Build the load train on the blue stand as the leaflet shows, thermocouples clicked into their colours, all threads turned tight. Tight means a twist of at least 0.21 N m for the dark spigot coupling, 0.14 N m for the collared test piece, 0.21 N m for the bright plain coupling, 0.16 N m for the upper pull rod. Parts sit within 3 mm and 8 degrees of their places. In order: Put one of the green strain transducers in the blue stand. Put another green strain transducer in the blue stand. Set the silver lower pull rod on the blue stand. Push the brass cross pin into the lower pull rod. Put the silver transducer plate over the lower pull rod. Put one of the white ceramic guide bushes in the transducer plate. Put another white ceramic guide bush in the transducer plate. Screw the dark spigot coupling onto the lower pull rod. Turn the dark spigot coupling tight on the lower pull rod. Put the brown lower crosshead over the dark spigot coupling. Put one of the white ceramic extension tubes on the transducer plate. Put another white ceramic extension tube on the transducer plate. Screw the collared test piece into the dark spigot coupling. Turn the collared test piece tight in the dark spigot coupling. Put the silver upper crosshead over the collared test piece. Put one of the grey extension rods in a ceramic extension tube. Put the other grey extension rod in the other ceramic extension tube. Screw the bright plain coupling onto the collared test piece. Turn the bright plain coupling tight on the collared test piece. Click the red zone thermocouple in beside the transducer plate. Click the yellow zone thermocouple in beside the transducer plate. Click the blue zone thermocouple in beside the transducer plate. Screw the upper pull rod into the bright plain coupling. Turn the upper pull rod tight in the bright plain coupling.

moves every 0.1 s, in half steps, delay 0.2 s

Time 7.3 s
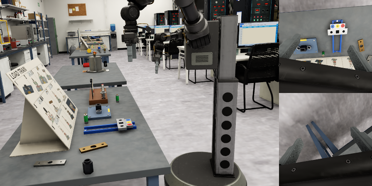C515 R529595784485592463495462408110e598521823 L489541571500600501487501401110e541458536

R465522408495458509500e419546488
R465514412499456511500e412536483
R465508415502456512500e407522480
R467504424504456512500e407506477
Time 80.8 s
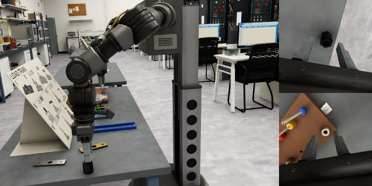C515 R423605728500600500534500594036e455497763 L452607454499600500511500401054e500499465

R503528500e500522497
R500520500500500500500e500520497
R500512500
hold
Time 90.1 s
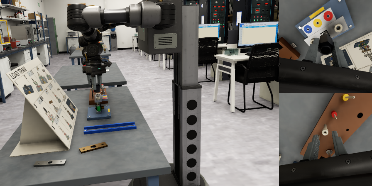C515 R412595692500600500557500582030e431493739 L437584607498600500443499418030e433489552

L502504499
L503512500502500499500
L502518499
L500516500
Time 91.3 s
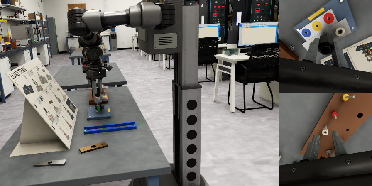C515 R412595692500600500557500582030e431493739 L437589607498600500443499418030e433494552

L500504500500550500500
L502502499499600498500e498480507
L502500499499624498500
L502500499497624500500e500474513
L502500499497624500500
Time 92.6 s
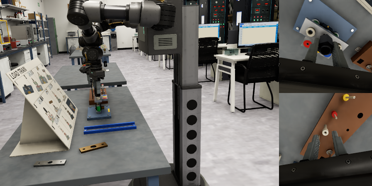C515 R412595692500600500557500582030e431493739 L437590607498600501461499592030e433481559

L502500499497622500500e499506496
L502500499497624500500
L502500499497624500500e500500500
L502500499497626500500e500498500
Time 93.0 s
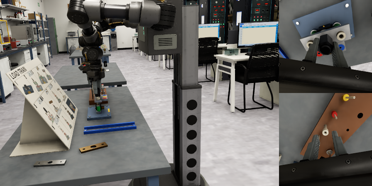C515 R412595692500600500557500582030e431493740 L437590607498600501536500593030e433481559

L502500499497626500500
L502500499497626500500e500502500
L500500497497624500500
L500500497497622500500e499506496
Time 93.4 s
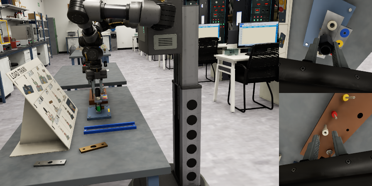C515 R412595692500600500557500582030e431493739 L437590607498600501598501519030e433480560

L500500497497624500500
L502500499497624500500e500500503
L502500499497622500500e500502500
L502500499497604500500
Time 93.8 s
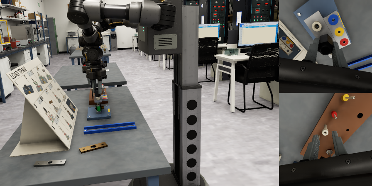C515 R412595692500600500557500582030e431493739 L437590607499600501583502445030e433480559

L500500500497576500500
L500500500498546501500
L502500499500522500500
hold
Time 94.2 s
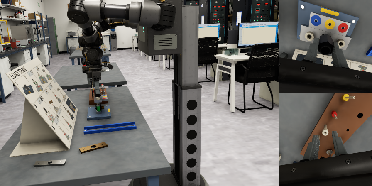C515 R412595692500600500557500582030e431493740 L437590607499600501519501402030e434480560

hold
hold
L500500500500500500512
hold
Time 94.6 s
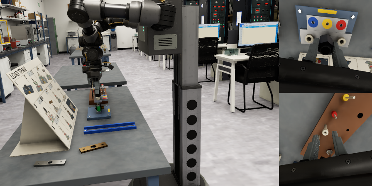C515 R412595692500600500557500582030e431493740 L437590607499600501504501400030e434479560

hold
hold
L500500500500472500500
L500500500502426499500
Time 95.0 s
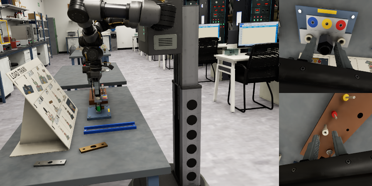C515 R412595692500600500557500582030e431493740 L437590607499600501504501400042e434479560

L500500500502390499500
L502500499502378499500
L500500500503376500500
L500500500503376500500
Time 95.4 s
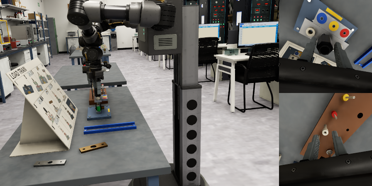C515 R412595692500600500557500582030e431493740 L437590607499600500557501417042e433482558

L500500500500376500500
Re499500498 L502500499502374499500e499520493
L500500500503376500500
L500502500503376500500
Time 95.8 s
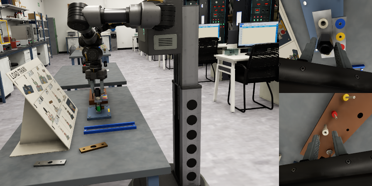C515 R412595692500600500557500582030e431493740 L437590607499600500598501481042e433488555

L502502499502374499500
L500500500500376500500
L500500500500376500500
L501500502503376500500e500504500
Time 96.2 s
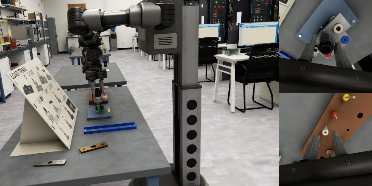C515 R412595692500600500557500582030e431493739 L437590607499600501568500573042e433493552

L500500500503376500500e500494503
L500498500503376500500
L502500499502374499500e500496503
L502502499502376499500
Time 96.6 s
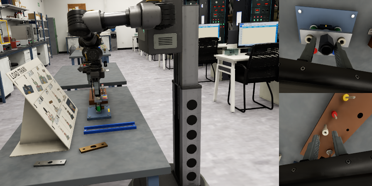C515 R412595692500600500557500582030e431493739 L437590607499600501498499600042e433495552

L498498501500378500500e500502503
L500500500503376500500e499494506
L500498500503376500500
L502498499503376500500e500504500
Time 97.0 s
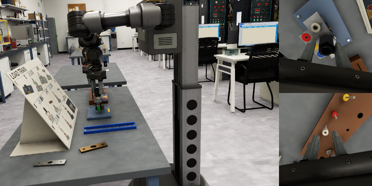C515 R412595692500600500557500582030e431493739 L437590607499600500420499560042e433496552

L502502499502384499500e499496506
L500500500502400499500
L498498501502430499500
L500500500500462500500
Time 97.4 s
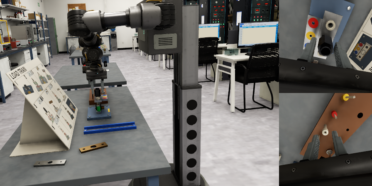C515 R412595692500600500557500582030e431494740 L437590607499600500403499478042e433495552

L500500500500486500460
L502500499500496500460
L502500499500500500460
L500500500500502500465
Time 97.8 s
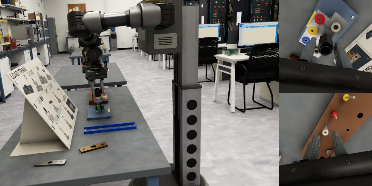C515 R412595692500600500557500582030e431493739 L437590607499600500416499446041e433496552

L500500500
hold
L500500500500526500500
L500500500500574500500e498480510
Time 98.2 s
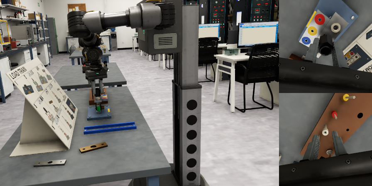C515 R412595692500600500557500582030e431493739 L437590607499600500415499447030e433496552

L500500500498610501500
L501500502498622501500
L501500502497624500500
L503500500499624498500e499474508
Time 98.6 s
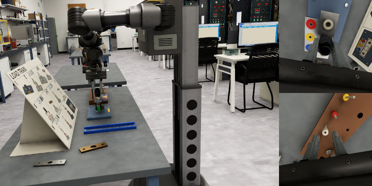C515 R412595692500600500557500582030e431494740 L437590607499600500401499489030e433493553

L503500500499624498500
L503500500497624500500
L503500500497624500500e501474517
L503500500499624498500
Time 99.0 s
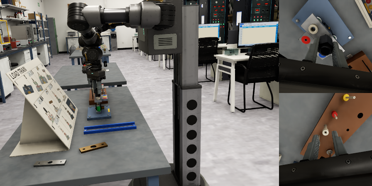C515 R412595692500600500557500582030e431494740 L436590607499600500437499578029e433488555

L503500497499624498500
L503500497499624498500e503474513
L503500497499626498500e502488506
L503500497497624500500
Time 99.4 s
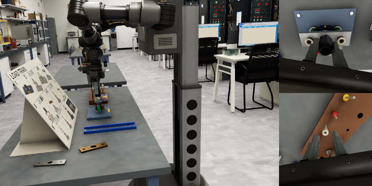C515 R412595692500600500557500582030e431494740 L436590607498600500521500598029e433483558

L503500497497624500500e500502500
L503500497496626498500e499504498
L503500497496624498500
L502500496496622498500e499504496
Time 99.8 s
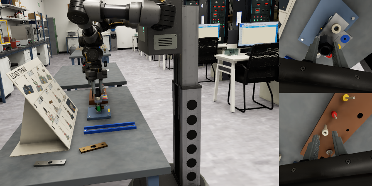C515 R412595692500600500557500582030e431494740 L437590607498600501584501555029e433481560

L502500496497624500500
L500500497497624500500e499504493
L500498497497624500500
L500498497497624500500
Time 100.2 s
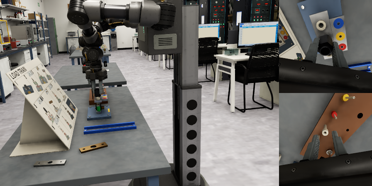C515 R412595692500600500557500582030e431494740 L437590607498600501595502469029e433481559

L500498497496616501500
L500498497496600501500
L499498498497572500500
L499498498497538500500
